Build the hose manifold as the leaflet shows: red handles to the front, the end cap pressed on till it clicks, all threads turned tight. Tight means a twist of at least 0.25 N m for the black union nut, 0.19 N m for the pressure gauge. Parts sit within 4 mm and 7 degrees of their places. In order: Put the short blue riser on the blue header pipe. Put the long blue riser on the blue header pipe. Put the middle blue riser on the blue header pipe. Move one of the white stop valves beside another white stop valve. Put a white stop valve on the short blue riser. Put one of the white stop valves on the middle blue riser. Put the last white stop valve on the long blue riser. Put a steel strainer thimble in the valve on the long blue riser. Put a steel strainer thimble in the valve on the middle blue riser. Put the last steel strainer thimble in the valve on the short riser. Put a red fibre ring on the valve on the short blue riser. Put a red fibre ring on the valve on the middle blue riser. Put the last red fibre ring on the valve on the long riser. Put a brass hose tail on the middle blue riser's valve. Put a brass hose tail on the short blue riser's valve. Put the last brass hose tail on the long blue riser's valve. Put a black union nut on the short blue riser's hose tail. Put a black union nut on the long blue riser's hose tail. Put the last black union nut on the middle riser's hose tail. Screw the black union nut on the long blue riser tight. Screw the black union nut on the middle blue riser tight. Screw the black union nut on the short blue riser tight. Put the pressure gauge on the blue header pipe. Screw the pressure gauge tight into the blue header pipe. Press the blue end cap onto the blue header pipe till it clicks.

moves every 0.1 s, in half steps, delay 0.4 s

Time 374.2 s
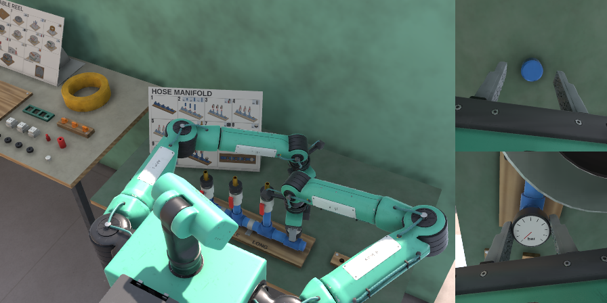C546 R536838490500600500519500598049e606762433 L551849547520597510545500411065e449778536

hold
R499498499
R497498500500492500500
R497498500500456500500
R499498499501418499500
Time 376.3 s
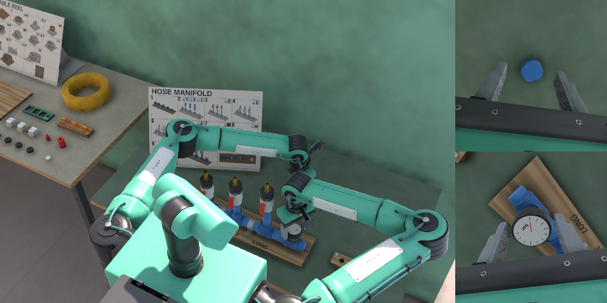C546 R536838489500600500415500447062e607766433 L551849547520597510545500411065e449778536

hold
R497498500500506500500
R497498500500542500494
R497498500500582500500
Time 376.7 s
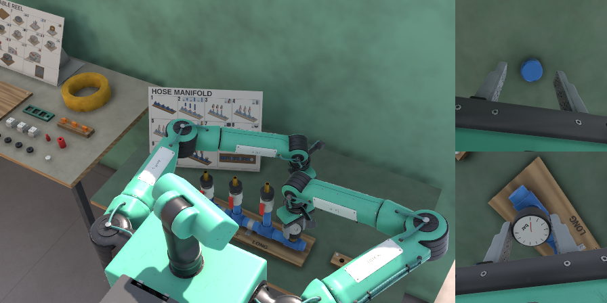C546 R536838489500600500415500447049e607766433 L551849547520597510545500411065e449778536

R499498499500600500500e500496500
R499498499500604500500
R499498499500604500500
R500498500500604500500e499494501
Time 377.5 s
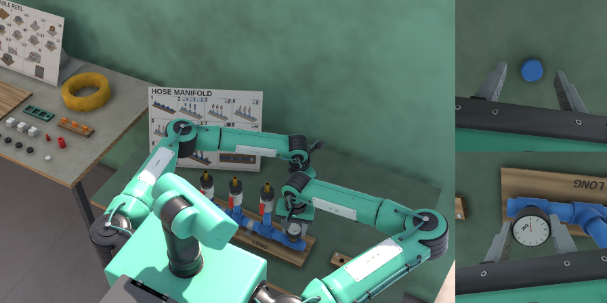C546 R536838489500600500409500542049e607764433 L551849547520597510545500411065e449778536

R501498499500602500500e496490501
R501498499500596500500
R501498499500562500500
hold
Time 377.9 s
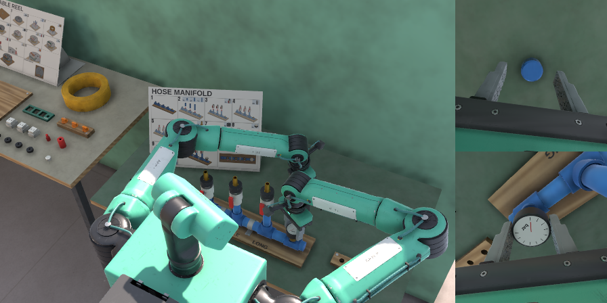C546 R536838490500600500464500593049e606763433 L551849547520597510545500411065e449778536

hold
hold
R501498496500500500513
hold
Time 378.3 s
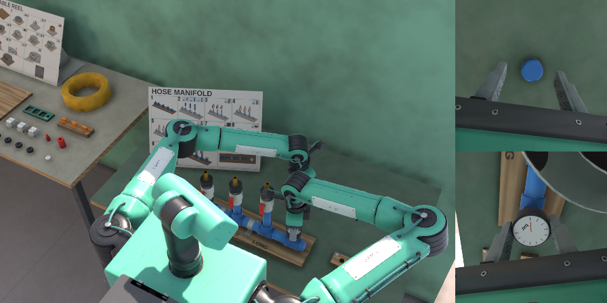C546 R536838490500600500519500598049e606762433 L551849547520597510545500411065e449778536

hold
hold
R497498500500476500500
R497498500501436499500
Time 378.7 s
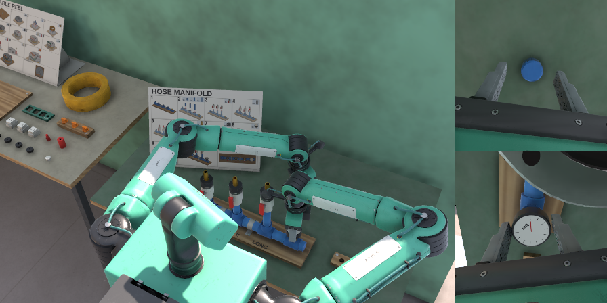C546 R536838489499600500520500598062e606762433 L551849547520597510545500411065e449778536

R499500499501406499500
R499500499500398500500e501508501
R499498499499396499500
R497498500501398499500
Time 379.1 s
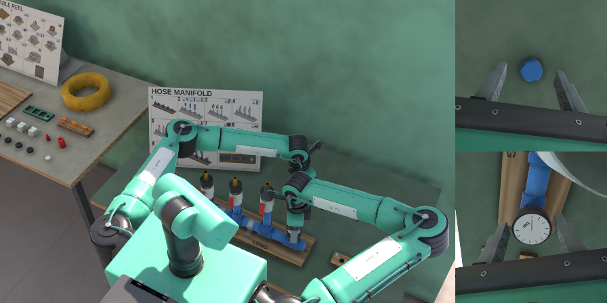C546 R536838489500600500498500600062e607762433 L551849547520597510545500411065e449778536

R497498500500398500500e501508501
R499498499500398500500
R499498499500396500500
R497498497501398499500e500504500
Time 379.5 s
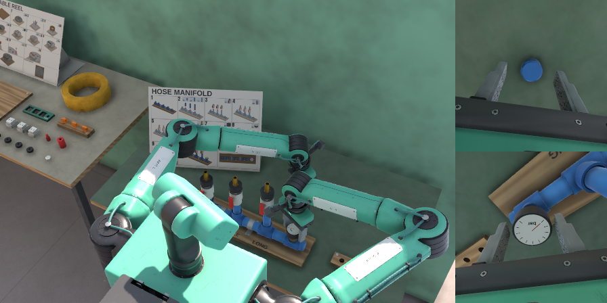C546 R536838490500600500428500570062e607764433 L551849547520597510545500411065e449778536

R499498499501396499500
R499498499500398500500
R499498499500420500500
R499498499500462500500
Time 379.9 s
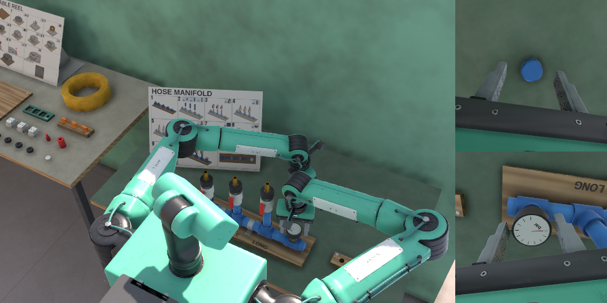C546 R536838489500600500400500499062e607765433 L552849547520597510545500411065e449778536

hold
R497498500
R497498500500500500483
hold
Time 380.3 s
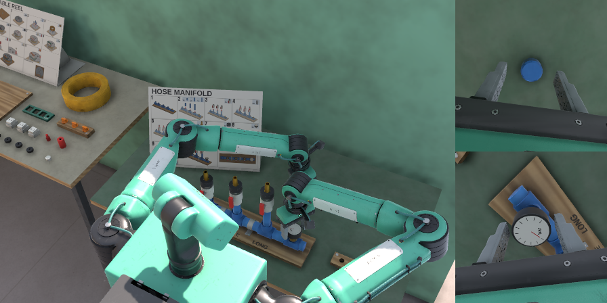C546 R536838489500600500415500447062e607766433 L551849547520597510545500411065e449778536

hold
hold
R499498499500524500500e497494503
R499498499500566500494
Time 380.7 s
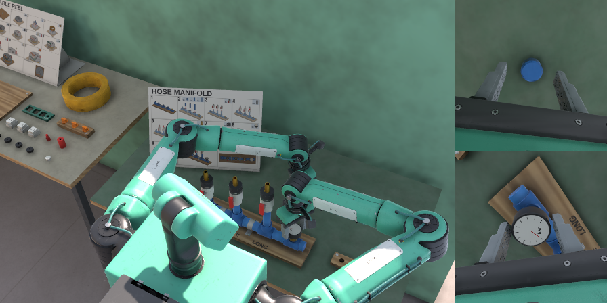C546 R536838490500600500416500446049e607766433 L551849547520597510545500411065e449778536

R499498499500594500500
R499498499500602500500e499496501
R499498499500602500500
R499498499500602500500
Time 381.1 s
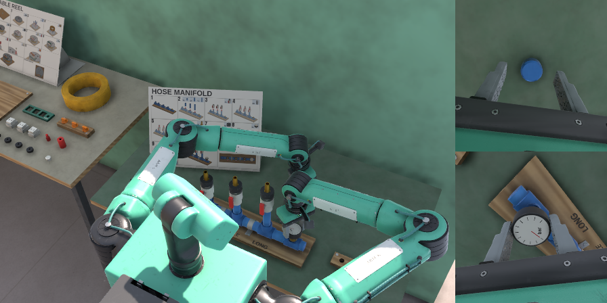C546 R536838490500600500406500467049e607765433 L551849547520597510545500411065e449778536

R499498499500604500500e499494501
R499498499500602500500
R500498497500604500500
R500498497500604500500e500496500
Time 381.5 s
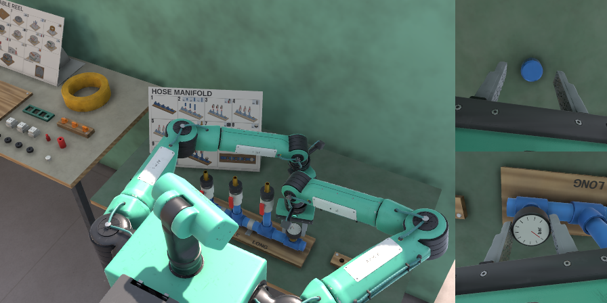C546 R536838490500600500409500542049e607765433 L551849547520597510545500411065e449778536

R500498497500602500500
R500498497500602500500e499496501
R500498497500580500500
R500498497500540500500 L499498499
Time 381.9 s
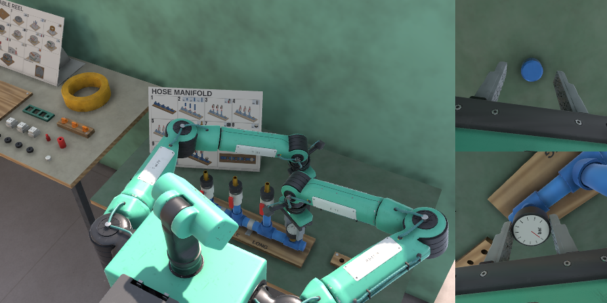C546 R536838490500600500465500594049e606763433 L551849547520597510545500411065e449778536

hold
hold
R500498497500500500513
hold
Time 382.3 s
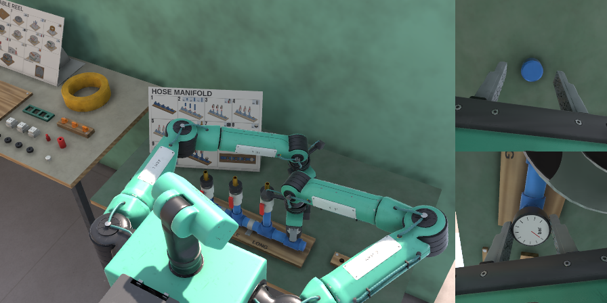C546 R536838490500600500519500598049e606762433 L551849547520597510545500411065e449778536

hold
hold
R499498499500492500500
R499498499500456500500
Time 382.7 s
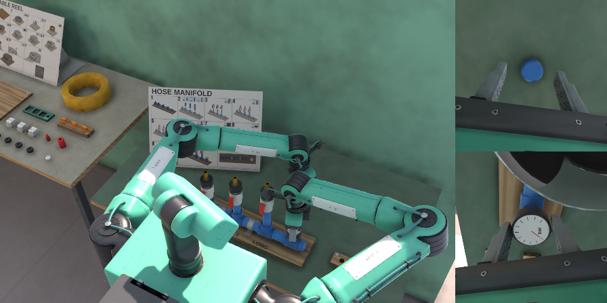C546 R536838489500600500520500598062e606762433 L551849547520597510545500411065e449778536

R499498499500418500500e499502501
R497498500500400500500
R497498500500398500500
R499500499500398500500
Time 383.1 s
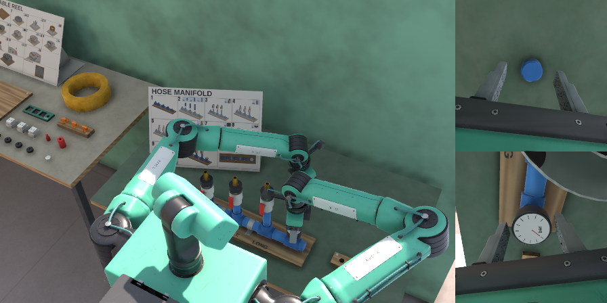C546 R536838489500600500506500600062e607763433 L551849547520597510545500411065e449778536

R499498499501396499500e499502501
R499498499501396499500
R496498499500398500500
R499498499500396500500
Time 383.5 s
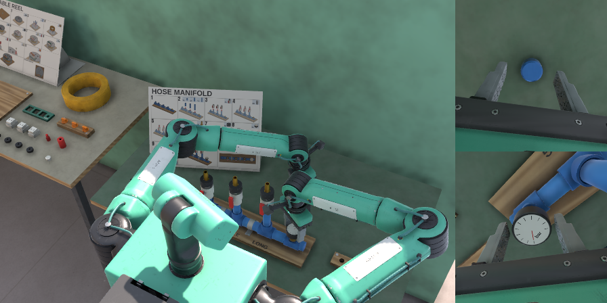C546 R536838489500600499436500577062e607764433 L551849547520597510545500411065e449778536

R499498499500398500500e503508500
R499498499500396500500
R497498500500404500500
R499498499500440500500
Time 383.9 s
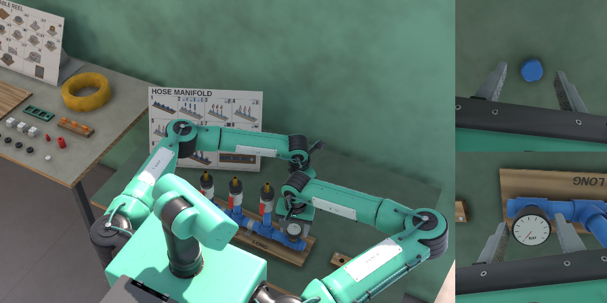C546 R536838489500600500400500510062e607765433 L551849547520597510545500411065e449778536

R499498499
hold
R497500500500500500483
hold
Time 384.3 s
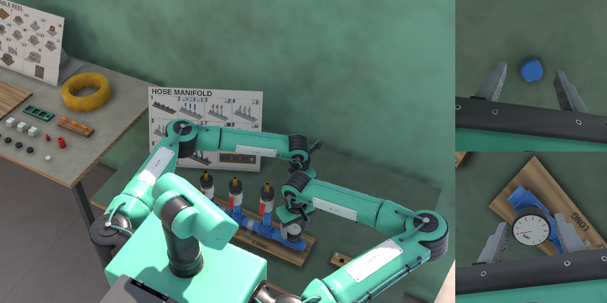C546 R536838489500600500415500448062e607766433 L551849547520597510545500411065e449778536

R499498499
hold
R499498499500508500494e500496500
R499498499500544500500e499494501
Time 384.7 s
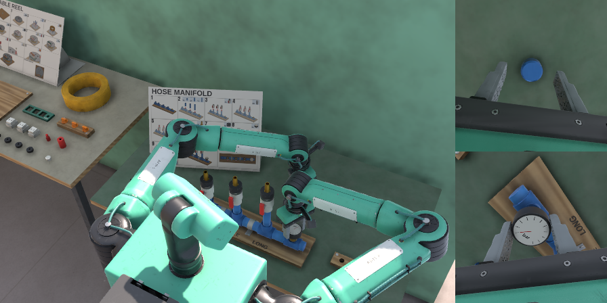C546 R536838489500600500416500446049e607766433 L551849547520597510545500411065e449778536

R499498499500582500500
R499498499500600500500
R499498499500602500500e499496501
R499498499500602500500
R499498499500602500500e500494500
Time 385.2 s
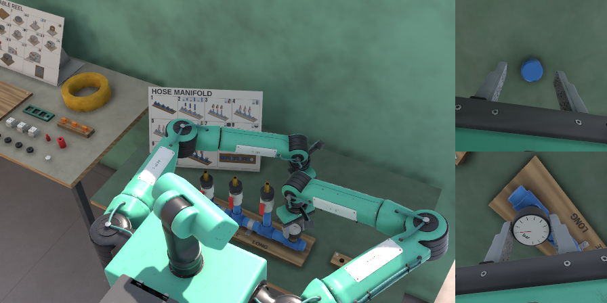C546 R536838489500600500406500467049e607765433 L551849547520597510545500411065e449778536

R499498499500604500500
R499498499500602500500e500496500
R500498497500602500500
R500498497500604500500e496490501
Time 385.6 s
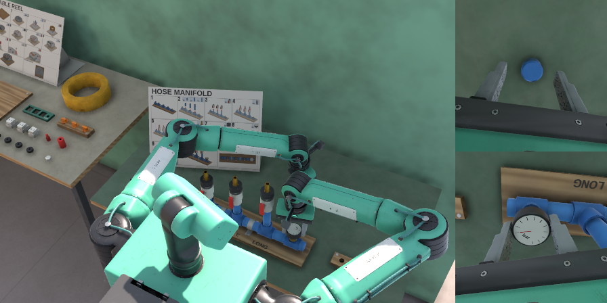C546 R536838489500600500409500542049e607764433 L551849547520597510545500411065e449778536

R500498497500604500500
R500498497500596500500
R500498497500560500500
hold
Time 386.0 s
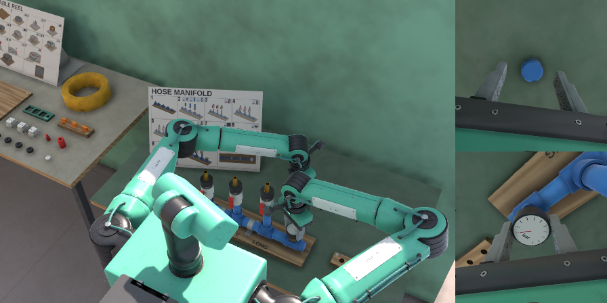C546 R536838490500600500464500593049e606763433 L551849547520597510545500411065e449778536

hold
R500498497500500500500
hold
R500498497500500500513
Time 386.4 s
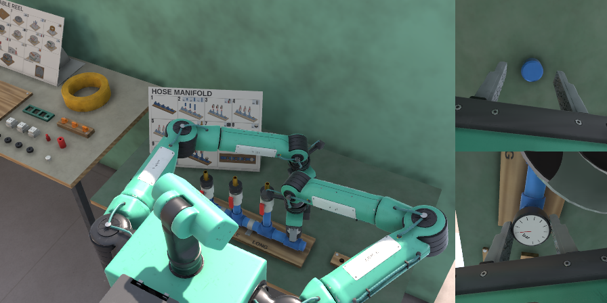C546 R536838490500600500519500598049e606762433 L551849547520597510545500411065e449778536

hold
hold
hold
R499498499500492500500
R499498499500456500500
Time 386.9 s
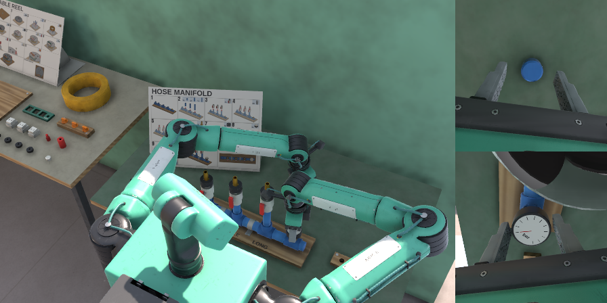C546 R536838489500600500520500598062e606762433 L551849547520597510545500411065e449778536

R499500499500418500500
R499500499500400500500e501506501
R499498499501396499500
R497496500501396499500
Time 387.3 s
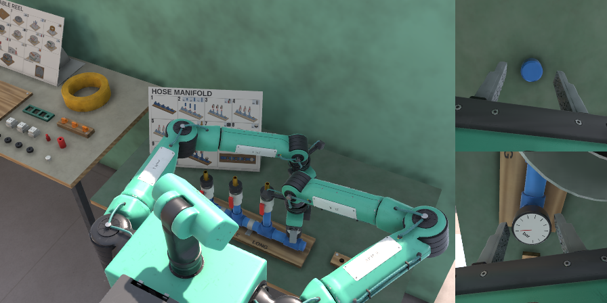C546 R536838489500600500507500600062e606762433 L551849547520597510545500411065e449778536

R497498500500396500500
R499498499500398500500e500504500
R499498499500398500500
R497498497500398500500
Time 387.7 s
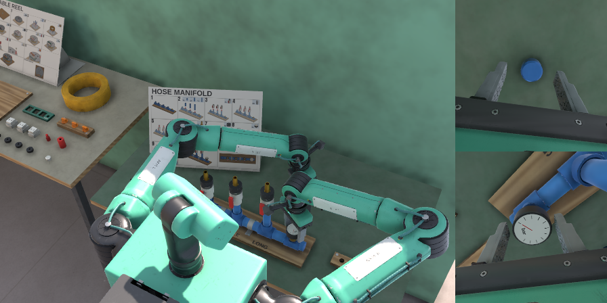C546 R536838489500600500435500576062e607764433 L551849547520597510545500411065e449778536

R497498497500398500500
R499498499500396500500e501506501
R497498500501404499500
R497498500501440499500
